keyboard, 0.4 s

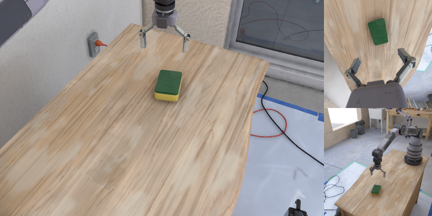R 12 501 711, 1 100 0, 99 -1 -17, 92. Camera 1467, 1 71 71, 100 -1 0

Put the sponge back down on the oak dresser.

esc
